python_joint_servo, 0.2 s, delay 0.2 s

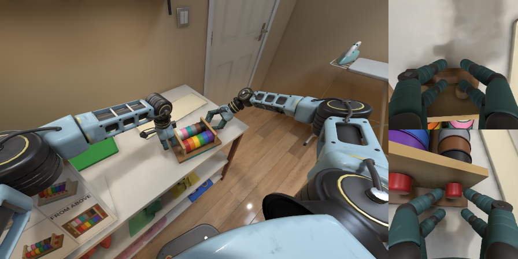R joints 82 69 -102 78 -41 56 154, 535 -315 821, 23 67 -70, 92 7 38, 29, tips 19 -22 131, 19 23 131, -19 21 131, -19 -21 131. L joints 93 -3 -104 67 -85 77 73, 499 -71 832, 7 0 -100, 99 7 7, 19, tips 19 18 131, 19 -17 131, -19 -17 131, -19 18 131. Torso joints 612. Base. Camera 126 -35 1311, 61 -28 -74, -41 -91 0
right.servo_j([1.435, 1.203, -1.774, 1.370, -0.711, 0.980, 2.689])
right.gripper.move(0.029)
right.move_thumb(0.019, -0.022, 0.131)
right.move_index(0.019, 0.023, 0.131)
right.move_middle(-0.019, 0.021, 0.131)
right.move_ring(-0.019, -0.021, 0.131)
left.servo_j([1.630, -0.046, -1.812, 1.161, -1.485, 1.345, 1.271])
left.gripper.move(0.019)
left.move_thumb(0.019, 0.018, 0.131)
left.move_index(0.019, -0.017, 0.131)
left.move_middle(-0.019, -0.017, 0.131)
left.move_ring(-0.019, 0.018, 0.131)
torso.move(0.612)
base.move(0.000, 0.000, 0.000)

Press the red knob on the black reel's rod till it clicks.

right.servo_j([1.432, 1.203, -1.771, 1.353, -0.705, 0.993, 2.676])
right.gripper.move(0.031)
right.move_thumb(0.019, -0.023, 0.131)
right.move_index(0.019, 0.024, 0.131)
right.move_middle(-0.019, 0.023, 0.131)
right.move_ring(-0.019, -0.022, 0.131)
left.servo_j([1.632, -0.043, -1.812, 1.166, -1.485, 1.346, 1.273])
left.gripper.move(0.018)
